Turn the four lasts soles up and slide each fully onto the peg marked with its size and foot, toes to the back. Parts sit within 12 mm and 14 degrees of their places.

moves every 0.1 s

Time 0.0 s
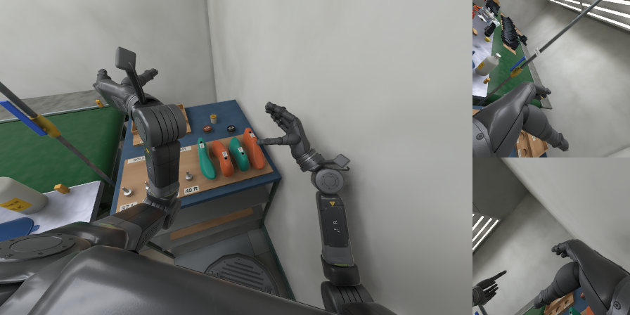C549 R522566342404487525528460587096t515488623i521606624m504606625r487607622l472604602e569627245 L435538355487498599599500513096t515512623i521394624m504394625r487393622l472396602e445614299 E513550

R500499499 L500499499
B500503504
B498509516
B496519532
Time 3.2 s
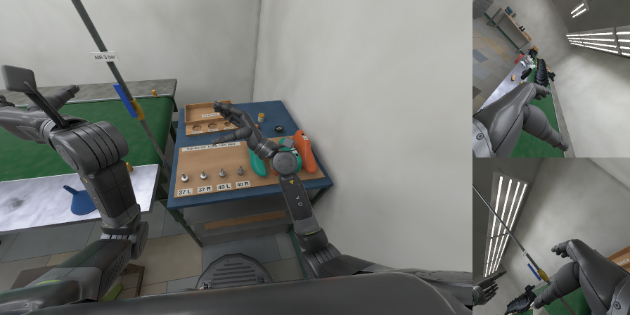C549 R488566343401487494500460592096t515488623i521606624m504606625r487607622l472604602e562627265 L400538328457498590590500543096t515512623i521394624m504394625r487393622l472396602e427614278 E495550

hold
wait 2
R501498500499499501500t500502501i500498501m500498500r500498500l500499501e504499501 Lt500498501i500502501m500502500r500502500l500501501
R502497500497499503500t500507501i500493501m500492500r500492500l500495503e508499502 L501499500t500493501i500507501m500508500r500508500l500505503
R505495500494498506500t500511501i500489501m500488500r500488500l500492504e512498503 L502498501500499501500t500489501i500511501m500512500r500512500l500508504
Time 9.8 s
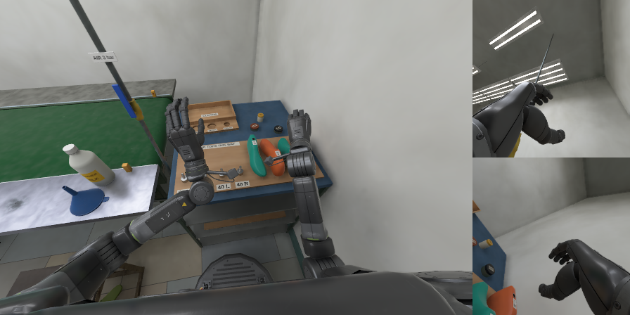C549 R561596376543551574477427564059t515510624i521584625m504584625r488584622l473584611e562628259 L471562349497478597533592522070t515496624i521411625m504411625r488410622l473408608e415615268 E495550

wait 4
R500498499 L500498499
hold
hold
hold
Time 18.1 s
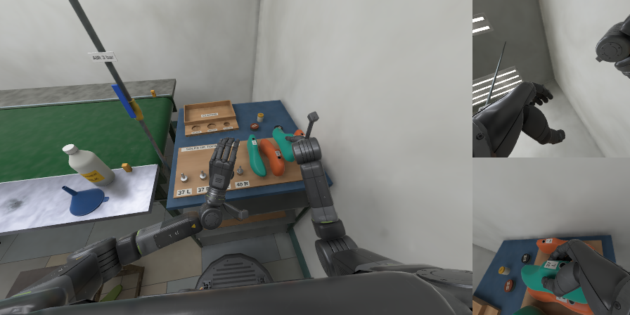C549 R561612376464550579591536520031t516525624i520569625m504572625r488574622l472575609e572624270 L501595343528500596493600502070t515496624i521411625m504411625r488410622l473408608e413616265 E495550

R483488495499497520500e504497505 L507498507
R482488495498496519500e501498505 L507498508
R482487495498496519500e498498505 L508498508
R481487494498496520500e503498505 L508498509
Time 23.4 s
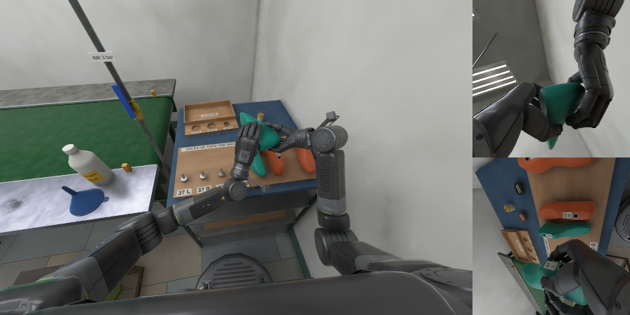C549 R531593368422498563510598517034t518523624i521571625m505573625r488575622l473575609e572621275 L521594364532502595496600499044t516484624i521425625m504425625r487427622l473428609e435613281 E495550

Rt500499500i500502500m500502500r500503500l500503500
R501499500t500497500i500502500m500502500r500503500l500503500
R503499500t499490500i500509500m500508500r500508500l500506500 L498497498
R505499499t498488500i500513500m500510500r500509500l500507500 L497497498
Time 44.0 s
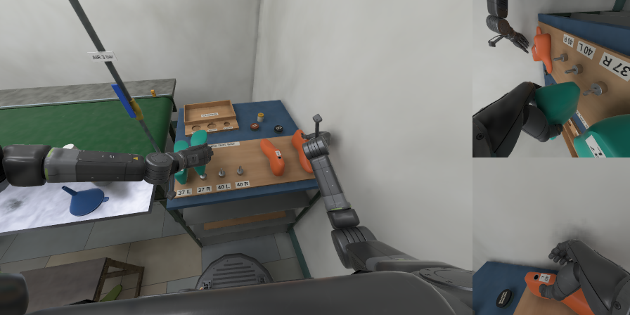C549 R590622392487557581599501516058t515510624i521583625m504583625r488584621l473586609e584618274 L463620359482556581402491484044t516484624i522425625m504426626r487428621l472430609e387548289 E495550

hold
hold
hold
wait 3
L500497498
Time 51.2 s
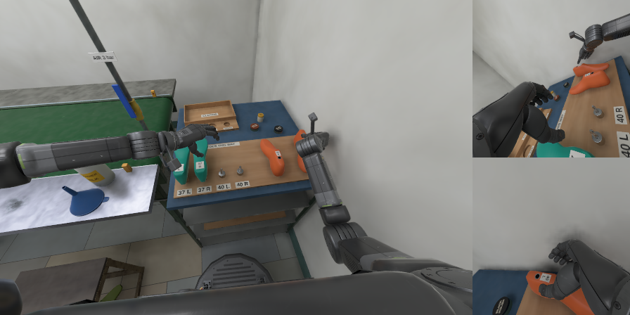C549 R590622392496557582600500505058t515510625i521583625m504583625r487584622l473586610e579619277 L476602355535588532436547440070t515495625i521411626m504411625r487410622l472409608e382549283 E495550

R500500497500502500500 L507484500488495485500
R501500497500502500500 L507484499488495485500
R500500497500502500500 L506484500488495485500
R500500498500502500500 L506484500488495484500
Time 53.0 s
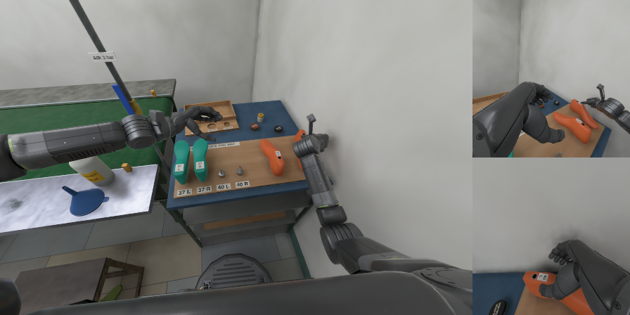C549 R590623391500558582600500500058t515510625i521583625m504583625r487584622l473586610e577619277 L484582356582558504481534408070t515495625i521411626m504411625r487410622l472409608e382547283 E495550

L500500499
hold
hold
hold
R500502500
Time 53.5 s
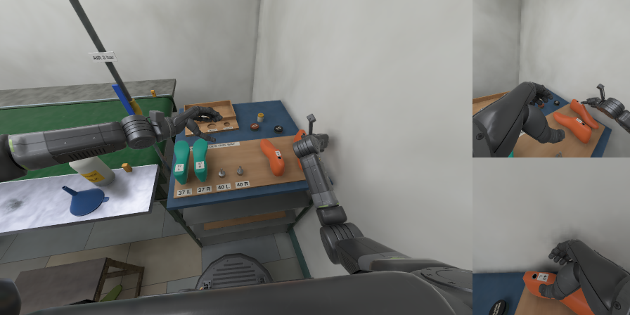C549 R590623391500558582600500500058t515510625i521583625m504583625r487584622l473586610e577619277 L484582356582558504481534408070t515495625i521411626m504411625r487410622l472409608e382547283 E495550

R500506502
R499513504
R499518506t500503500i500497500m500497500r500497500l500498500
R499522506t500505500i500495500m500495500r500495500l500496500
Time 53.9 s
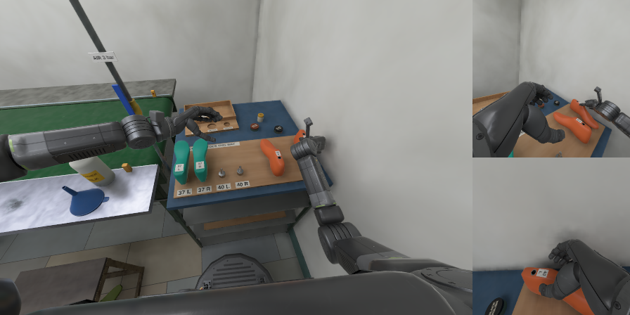C549 R590629393500558582600500500055t515512625i521582625m504581625r487582622l473584610e575620278 L484582356582558504481534408070t515495625i521411626m504411625r487410622l472409608e382547283 E495550

R500521504t500505500i500495500m500495500r500495500e500500501
R500519501t500504500i500495500m500495500r500495500l500497500 L501499499
R501515499i500498500m500499500r500497500l500496500
R500510499t500511498i500494499m500497499
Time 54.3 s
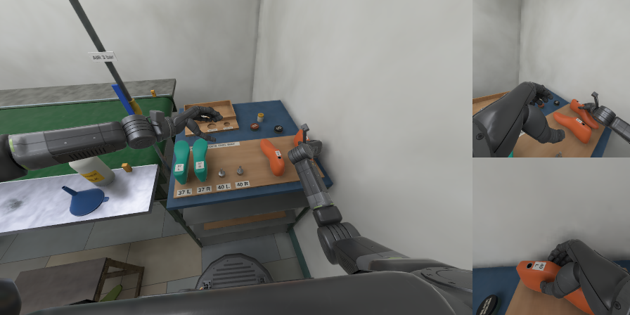C549 R590636394500557582600500500045t515517625i521577625m504577625r487578622l473579610e575620277 L484582356582558504481534408070t515495625i521411626m504411625r487410622l472409608e382547283 E495550

R500506499t501519497i500491499m500495499r500497499
Rt501513497i500493499r500498499l500501500
Rt499502500i500501500m500499500r500499500
R501502499t499500500i500503500
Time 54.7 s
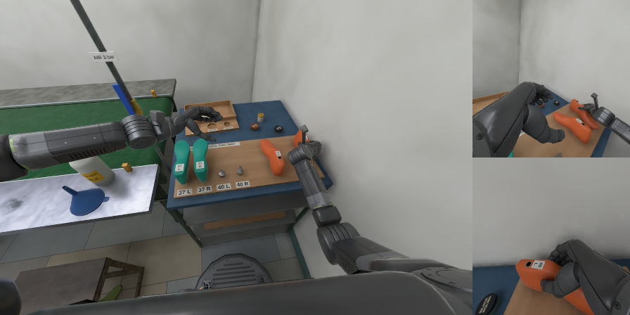C549 R590637394500557582600499500040t516519624i521572625m504575625r487578622l473580610e575620277 L484582356582558504481534408070t515495625i521411626m504411625r487410622l472409608e382547283 E495550

Rt499503500i500502501l500501500
R502501499500500501500t499515497i500495499m500496499r500498500
Rt500527493i499488498m501493499r500496499
Rt501531491i499487497m501491498r500495499
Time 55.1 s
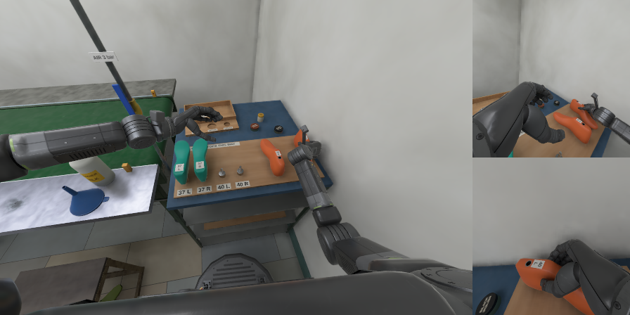C549 R589637394500557582600500500038t517521624i521571625m504575625r487578622l473581610e575620277 L484582356582558504481534408070t515495625i521411626m504411625r487410622l472409608e382547283 E495550

Rt501532490i499486497m500489498
R502499498i500486497
R502497498t500531490
R502490499m501489497
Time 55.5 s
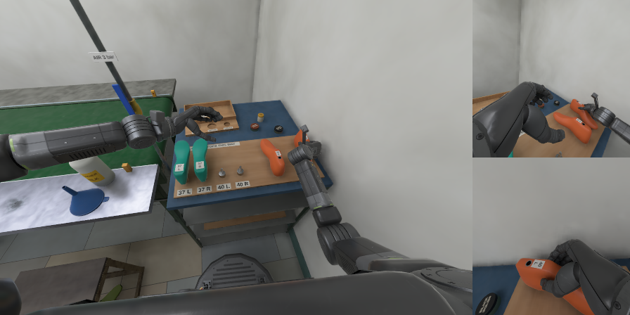C549 R589637394500558582600500500037t516521624i521571625m504575625r487577621l473581610e575620277 L484582356582558504481534408070t515495625i521411626m504411625r487410622l472409608e382547283 E495550

R501480499
R500467500
R500462499t503529490i499484495m500486496r501494499
R501467499t503521492i499487496m500486496r501493499e505494507
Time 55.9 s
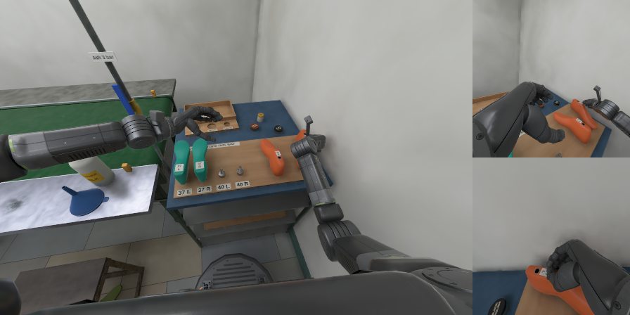C549 R590625394500557582600500500000t516548616i521557622m504562622r488572621l473581610e575619279 L484582356582558504481534408070t515495625i521411626m504411625r487410622l472409608e382547283 E495550

R500479499t502509497i500493498m500493499r500497500
R500490499t502507498i500493499m500497501r500498500
Rt499484508i500505503m500503504r500498501l499497500
Rt499486508i500503503m500501504r500497501
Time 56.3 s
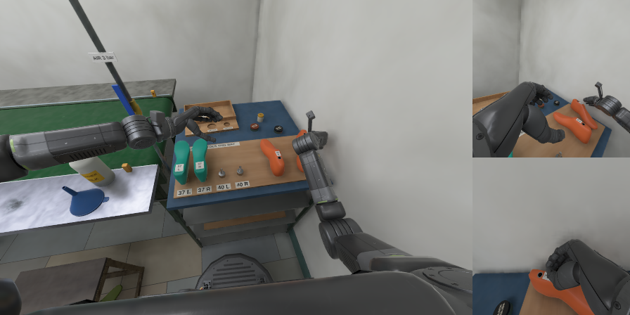C549 R590622394500557582600500500003t516542621i521559624m504560624r488568621l472579610e576618280 L484582356582558504481534408070t515495625i521411626m504411625r487410622l472409608e382547283 E495550

R500499499t499490506i500501502m500499502r500497501l500497500
Rt500500501i500497500m500495500r500496500l500496500
Rt500504500i500495500m500494500r500495500l500496500
Rt500505500i500495500m500495500r500495500l500496500
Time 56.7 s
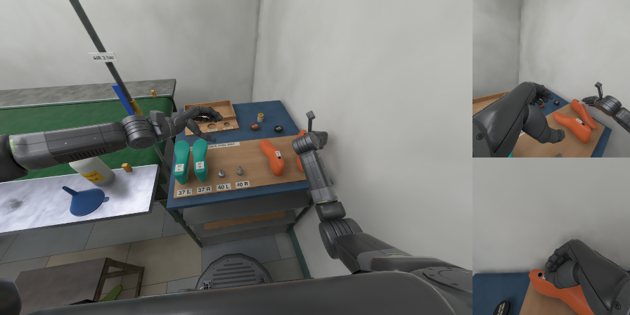C549 R590622394500557582600500500002t515539624i521557625m504555626r488563622l472574610e576618280 L484582356582558504481534408070t515495625i521411626m504411625r487410622l472409608e382547283 E495550

Ri500496500m500495500r500495500l500496500
Rt500494500i500504500m500506500r500498500l500490500
Rt500487500i500511500m500511499r500505500l500495500
R500499498t500483500i500514500m500515500r500509500l500504500
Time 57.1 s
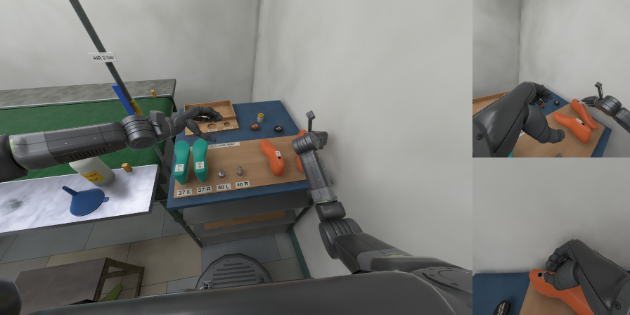C549 R590622394500557582600500500015t515532625i521562625m504561625r488563622l472567610e576618280 L484582356582558504481534408070t515495625i521411626m504411625r487410622l472409608e382547283 E495550

R501500497500500499500t500482500i500517500m500516500r500514500l501511500 L501497499499499501500
R501501496500500498500t500482500i500518500m500517500r500516500l500515500 L501496498498499501500
R501502496500500498500t500482500i500518500m500518500r500519500l500517499 L502495497497499501500
R501502495500500498500t500486500i500513500m500515500l500511499 L502495497497499501500
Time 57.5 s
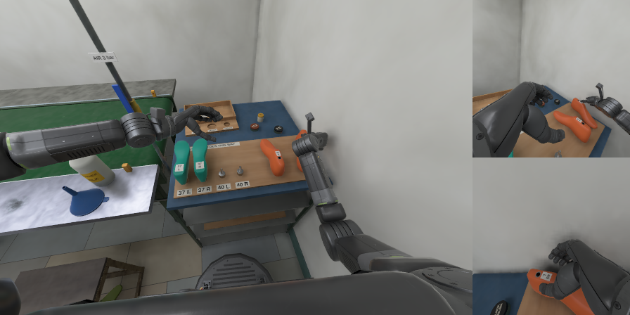C549 R590623393501558582600498500060t515510625i521585626m504583625r488584622l472587609e577619279 L484581356581559504482531407070t515495625i521411626m504411625r487410622l472409608e382546283 E495550

R501502495500500497500r500509500 L503494498497499501500
R501503495500499497500 L502494498497498501500
R501504495500499497500 L502494497496498502500
R501504495499500497500 L501494497496498502500
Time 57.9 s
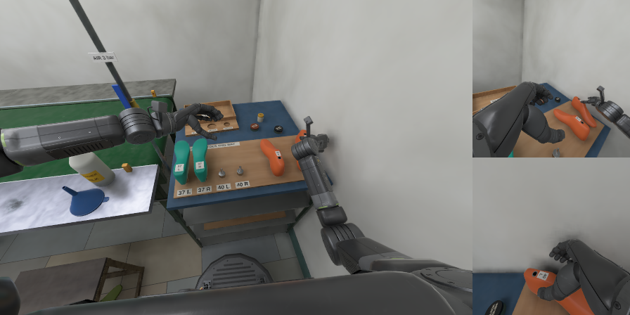C549 R590624391503558582600494501070t515504625i521589625m504589625r488590622l473589609e577619277 L485579355579561503484526405070t515495625i521411626m504411625r487410622l472409608e382545283 E495550

R501503495 L502494498497499501500
R501503495500500498500 L502496498497499501500
R501503495500500498500 L502496498498499501500
R500503496500500498500 L502496497499499501500
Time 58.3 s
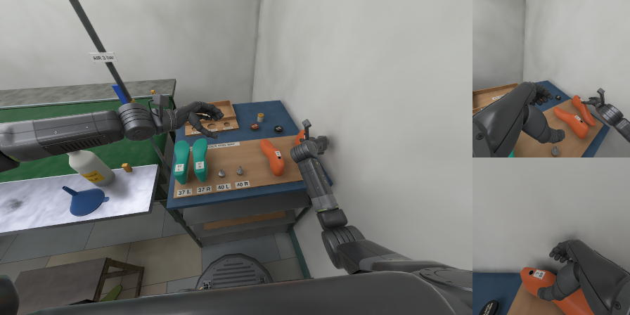C549 R591626390505558581600491501070t515504625i521589625m504589625r488590622l473589609e578620275 L486578355579562502485522404070t515495625i521411626m504411625r487410622l472409608e383542284 E495550

R500502496500500498500
L500498499499500500500
R501500498
L500498499500500500500
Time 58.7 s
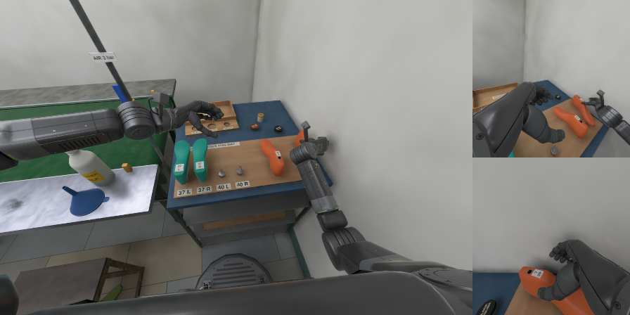C549 R591627389506558581599489501070t515504625i521589625m504589625r488590622l473589609e578620274 L486577355579562501485521403070t515495625i521411626m504411625r487410622l472409608e383542284 E495550

hold
R500499499
hold
hold
R499502501
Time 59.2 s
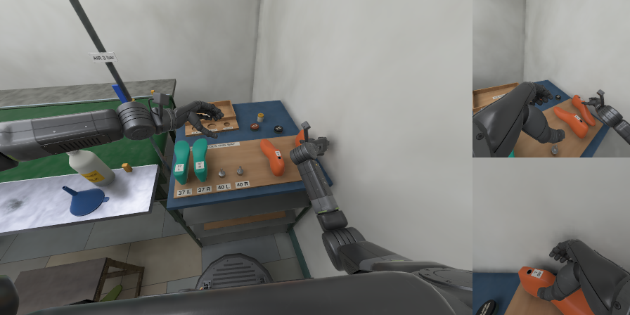C549 R591627389506558581599489501070t515504625i521589625m504589625r488590622l473589609e578621274 L486577355578562501485521403070t515495625i521411626m504411625r487410622l472409608e383542284 E495550

R499506502
R499513504
R499518505t500502500i500498500m500497500r500498500l500496500
R499522505t500504500i500495500m500495500r500495500
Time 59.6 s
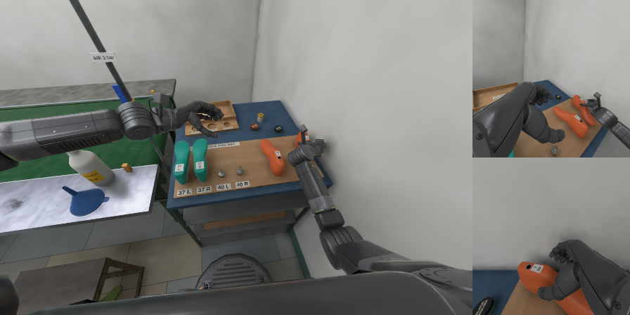C549 R590633391506558581599489501068t515505625i521588625m504588625r488589622l473586609e576621275 L486577355578562501485521403070t515495625i521411626m504411625r487410622l472409608e383542284 E495550

R499521503m500495500
R499519501t500504500i500496500m500496500r500495500e500500500
R500515500t500504500
R501510499t500499500i500500499m499500500
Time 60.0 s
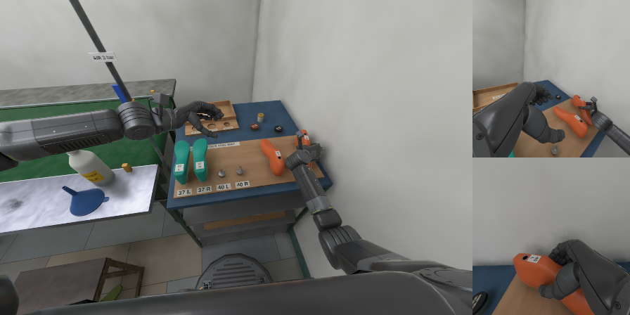C549 R590640392506558581599489501059t515509625i521583625m504583625r488583622l473585609e576621275 L486577355578562501485521403070t515495625i521411626m504411625r487410622l472409608e383542284 E495550

R500506499t500505500i500497500m500498500
Rt500501500i500499500m500499500
Rt500504500i500497501m500499500
Rt500500499i500501500
Rt500504500i500495500m500495500r500495500l500494500
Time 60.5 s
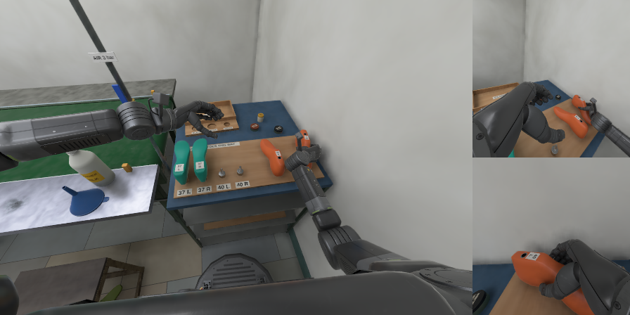C549 R590642392506558581599489501055t515512624i521581626m504582625r488583622l473585609e575621275 L486577355578562501485521403070t515495625i521411626m504411625r487410622l472409608e383542284 E495550

Rt500505500
Rt499500500i500495500m500495500r500495500l500494500
Rt500505500m500499500r500494500l500495500
Rt501518498i500492499m500496499
Rt502531493i500486497m500493498r500496499
Rt502534491i500484497m500492498r500495499l500498500
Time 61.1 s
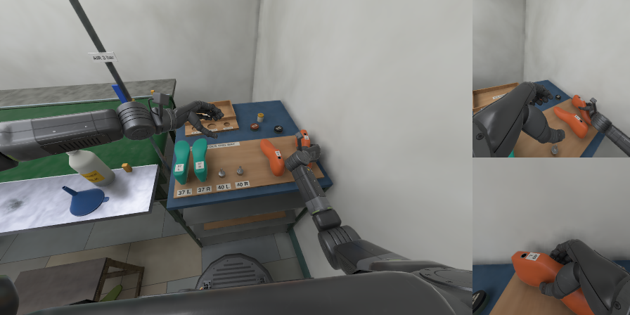C549 R590642392505558581599489501048t516515625i521576625m504578625r488577622l473576609e575621275 L486577355578562501485521403070t515495625i521411626m504411625r487410622l472409608e383542284 E495550

Rt502535491i499482497m500490498l500497500
Ri499482496m501489498
R501498499
R501496499
R501492499
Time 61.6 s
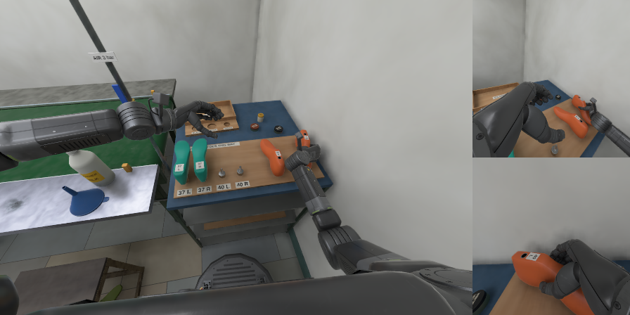C549 R590642392506558581599489501047t516515625i521575625m504577625r487576622l472575609e575621275 L486577355578562501485521403070t515495625i521411626m504411625r487410622l472409608e383542284 E495550

R501485499
R500476499
R500470499
R499465499
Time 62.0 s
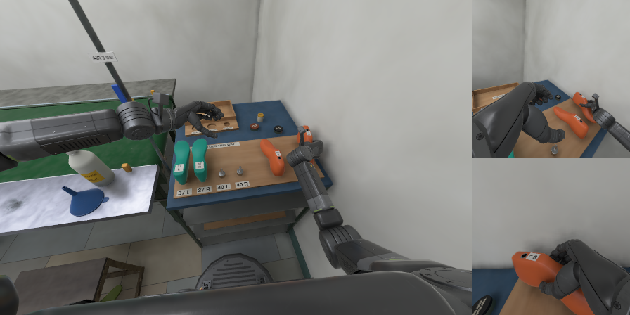C549 R590633391506558581599489501047t516515625i520575625m504577625r487576622l472575609e576620275 L486577355578562501485521403070t515495625i521411626m504411625r487410622l472409608e382542283 E495550

R499469499
R500478499e505497504
R500488499
Rt501535490
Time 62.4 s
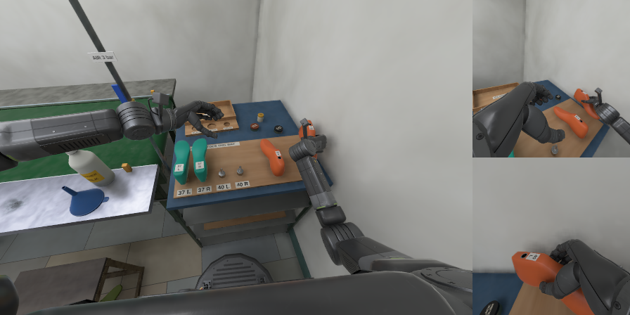C549 R590626392506558581599489501047t516515625i520575625m504577625r487576622l472575609e577619277 L486577355578562501485521403070t515495625i521411626m504411625r487410622l472409608e382542283 E495550

hold
hold
R499495498501499500500
R499492499501499501500
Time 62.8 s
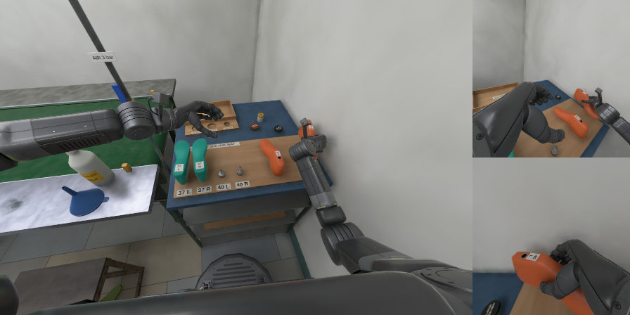C549 R590625391505558582599489502046t515515625i520575625m504577625r487576622l472575609e577619277 L486577355578562501485521403070t515495625i521411626m504411625r487410622l472409608e382542283 E495550

R496488501503497502500 L501499499
R492486504505495503500 L502499499
R487486505509491505500 L502499499500501500500
R483487506511489507500 L502499498
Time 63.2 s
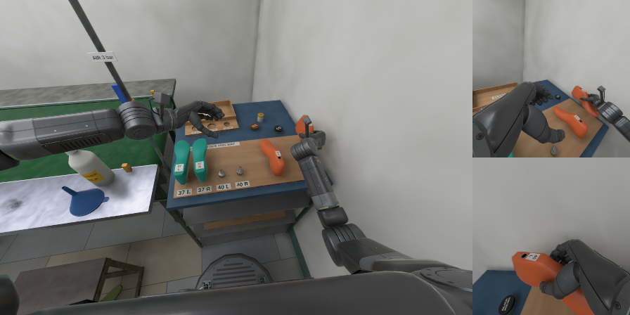C549 R587621393497552585599493508046t515515625i520576625m504577625r487576622l472575609e578619276 L486577355578562501485521403070t515495625i521411626m504411625r487410622l472409608e383542284 E495550

R480488506512487508500 L503498498500501501500
R478487505513487508500t501535490l502497500 L504499498
R477487503513486509500e507501490 L504499498
R476485501513486509500e507501491 L504499498
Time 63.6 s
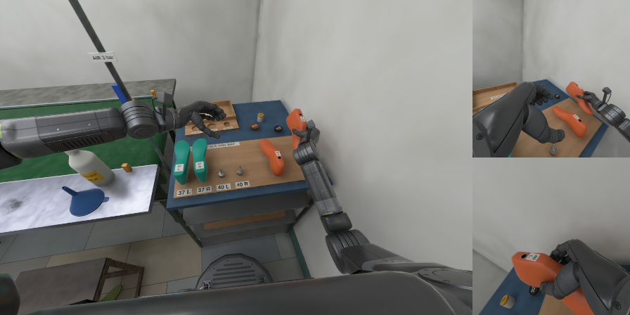C549 R576616396473533590596503528046t515515625i520575625m504577625r487576622l473575609e580621272 L488578355578563500484521404070t515495625i521411626m504411625r487410622l472409608e384542285 E495550

R476484499513487508500e506501491 L505499498500501500500
R474484498514487508500m500491497l501498500 L505500498
R474483496514486508500 L505499499
R474483494513486509500 L506500498499500501500
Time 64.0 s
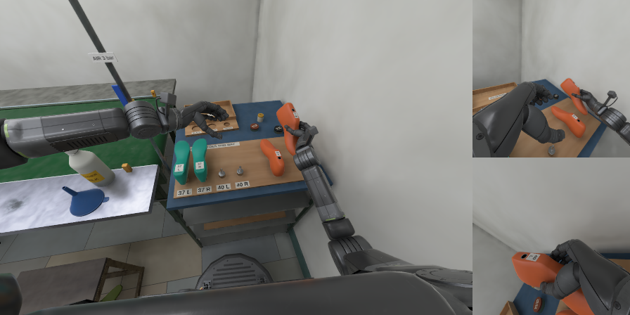C549 R565609396453512587588506547046t514515624i520575625m504577625r487577622l473576609e581622269 L490578355578563499483520404070t515495625i521411626m504411625r487410622l472409608e385542286 E495550

R475482492513486508500 L507500498
R475482491513486508500 L507499498500501500500
R474483488513486508500 L507500498
R474482487513487508500 L507500498
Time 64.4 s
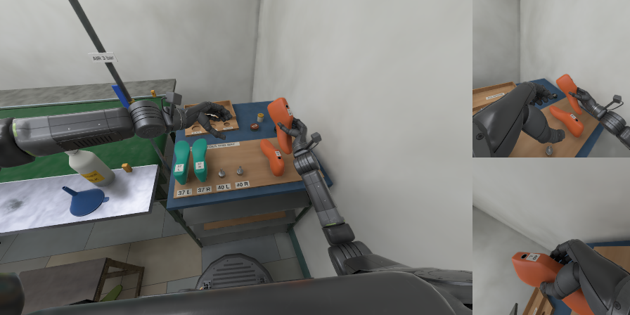C549 R554602392437491577577506564046t514515624i520575625m504577625r487577622l473576609e580623265 L493578354578563498482520404070t515495625i521411626m504411625r487410622l472409608e386543288 E495550

R473483484513486508500 L508500498
R475482483513486508500 L507500498500500501500
R475483481513486508500 L507500498
R476484479514486508500m500491498r501495499l500498500 L506500498
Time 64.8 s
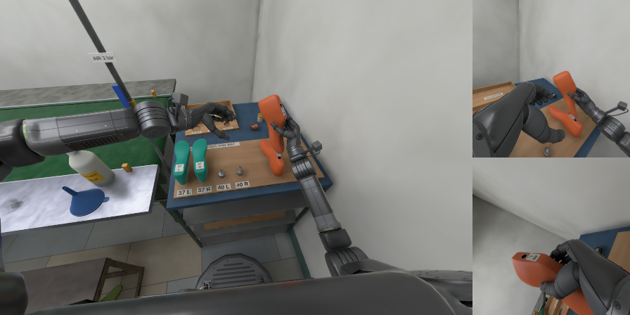C549 R543595384425471560563501578046t514515624i520575625m504577625r487577622l473576609e578625262 L496579354577564498481519404070t515495625i521411626m504411625r487410622l472409608e388545290 E495550

R476485477514486508500 L506500498
R476486476513486508500 L505500498
R476487475513486508500e489504495 L505500498
R478488474513486508500 L504500499
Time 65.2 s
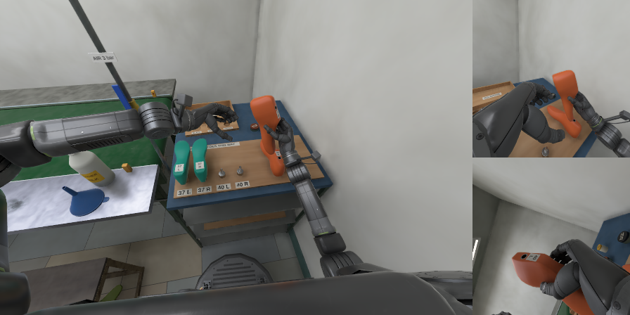C549 R533590374420454538547492588046t514515624i520575625m503577625r488577622l473576609e574626260 L498579354577564498481519404070t515495625i521411626m504411625r487410622l472409608e389546291 E495550

R478489472513486508500 L504500499
R479490470513486508500e498501498 L503500499
R480493469513486508500 L503500498
R481494470513486507500e501499502 L503500498
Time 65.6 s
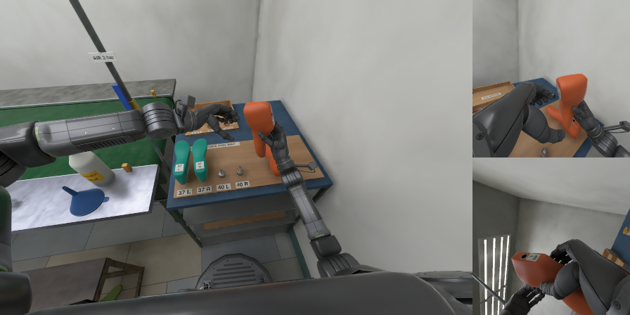C549 R525587361421440513531480593047t514515624i520575625m503577625r488577622l473576609e572627258 L499580354577564498481519404070t515495625i521411626m504411625r487410622l472409608e390547292 E495550

R484496473512488507500t503535490l500497500e503499504 L503499498
R488496477510490506500e503499504 L502499499
R493498483507493504500e500500502
R496497490504495502500 L501499499
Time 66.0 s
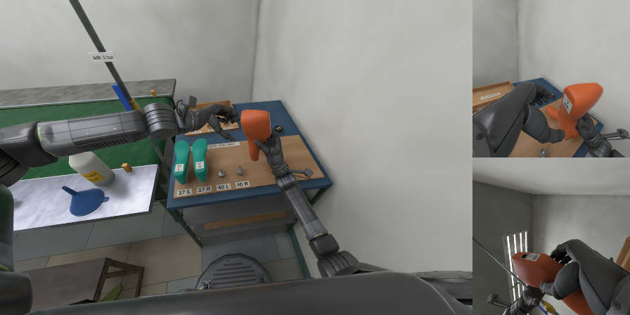C549 R521586353425434496521470593047t514515624i520575625m503577625r488576622l472576609e573627259 L500580354577564498481519404070t515495625i521411626m504411625r487410622l472409608e390548292 E495550

R498498495
hold
hold
hold
L504500498
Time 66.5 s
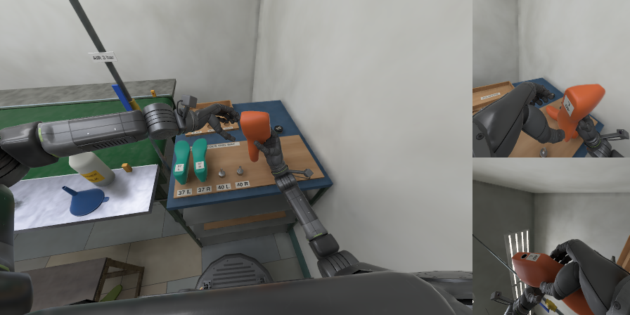C549 R521586352425434494519470593046t515515624i520575625m503577625r488576622l472576609e573627259 L500580354577564498481519404070t515495625i521411626m504411625r487410622l472409608e390548292 E495550

L508500497500500499500
L514502496
L519503496501500499500t500498500i500502500m500503500r500503500l500504501
L522503496t500496500i500504500m500505500r500505500l500507501
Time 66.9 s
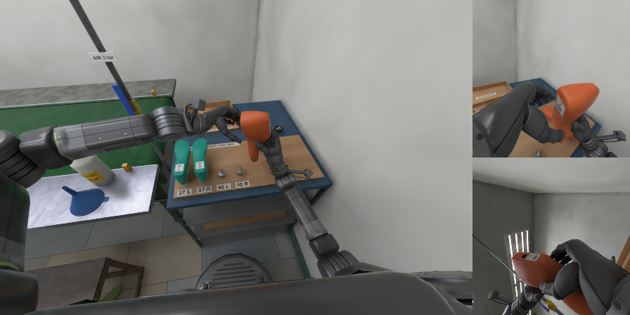C549 R521586352425434494519470593046t515515624i520575625m503577625r488576622l472576609e573627259 L506581353578563498481520404067t515495625i521412626m504412625r487412622l472412609e393552295 E495550

L520502497501500499500t500496500i500504500m500505500r500505500
L518501497t500496500i500504500m500505500r500505500l500504500e511507508
L515501497t500496500i500505500m500505500r500505500l500504500
L511500497t500496500i500505500m500505500r500505500l500504500
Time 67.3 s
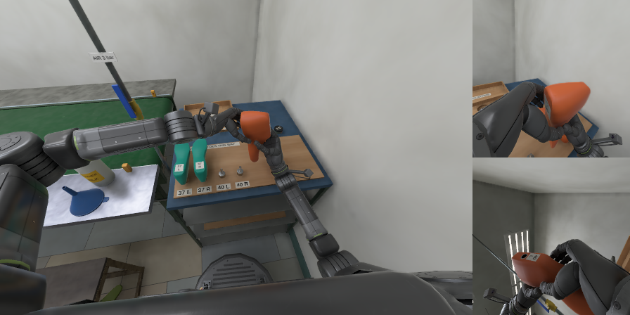C549 R521586352425434494519470593046t515515624i520575625m503577625r488576622l472576609e573627259 L513582352578562498482521404058t515490625i521417626m504418625r487418622l473418610e398556298 E495550

L507500498t500496500i500505500m500505500r500505500l500504500
Lt500496500i500505500m500501500r500505500l500504500
Lt500501500i500505500m500499500r500505500l500504500
Lt500494500i500503500m500502500
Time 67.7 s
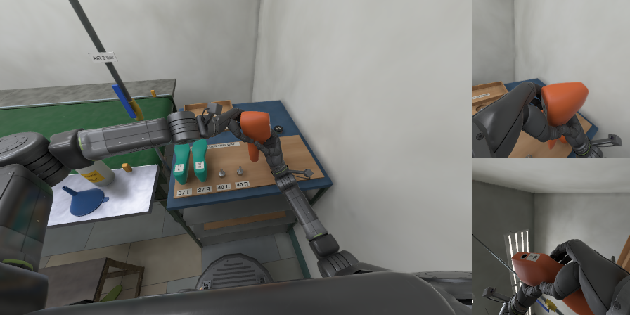C549 R521586352425434494519470593047t515515624i520575625m503577625r488576622l472576609e573627259 L514582352578562499482521404052t515488625i521421626m504420625r487425622l472424609e399557299 E495550

Lt501480497i500509499m500506499
Lt502468493i499515497m500509498
Lt503467492i499517497m500509498r500505499
Lt503467492i499520496m500512498l500501500
Lr501505499l500502500
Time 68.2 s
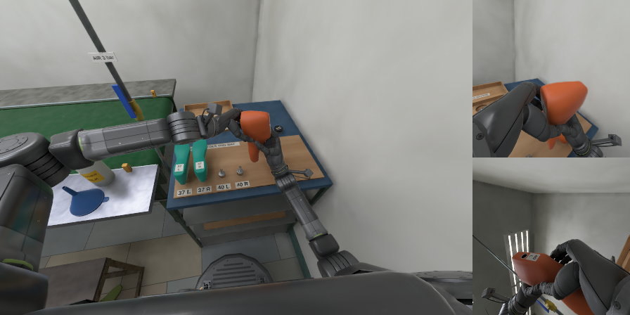C549 R521586352425434495520470593046t515515624i520575625m503577625r488576622l472575609e573627259 L514582352578562499482521404048t515485624i521422626m504421625r487426621l472425609e399557299 E495550

Lt502467491
R500498499t501518497i500492499m500496499r500498500l500499500
Rt499500500i500499500m500499500r500500501l500501500
R501498499t500499500i500501500m500501500r500501500
R501498498t500499500i500502500m500502500r500502500l500502500
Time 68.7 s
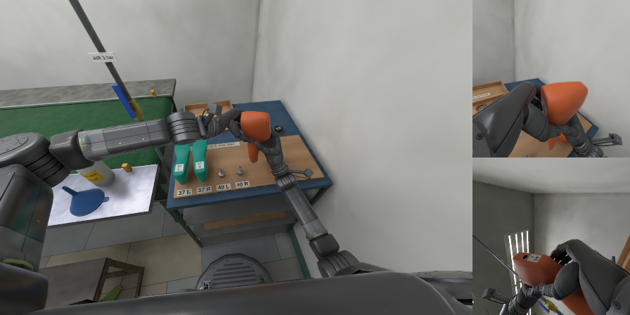C549 R521586352425434494520470593050t515512624i520576625m503577625r488577622l472576609e573627259 L514583352578562499482521404048t515485624i521422626m504421626r487426621l472426610e399557299 E495550

R501499498t500499500i500503500m500503500r500503499l500503500
R502499498t500498500i500503500m500504500r500503500l500503500
R504499498t500493500i500508500m500510500r500508500l500511500 L499497498
R506499498t500491500i500511500m501513500r500511500l501511500 L498498499
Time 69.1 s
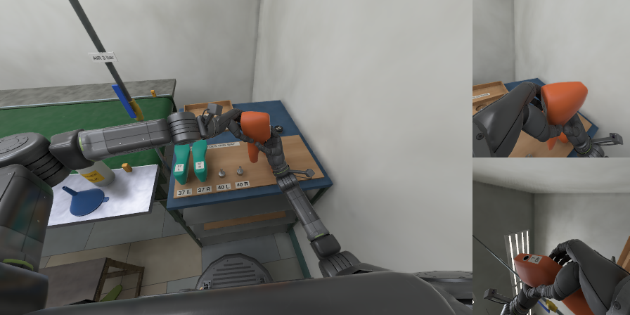C549 R522586352425434494519470593062t515508624i520583625m503585625r488584622l472585609e573627259 L514583352578562498482521404048t515485624i520422626m504421626r487426621l472426610e399557299 E495550

R511499497t500494500i501508500m501507500r500508500l501507500 L496499499501500501500
R517498496 L493501500502501502500
R523498496l499502499 L491503500504502504500
R527498497499501499500t500501500 L491505500506503506500
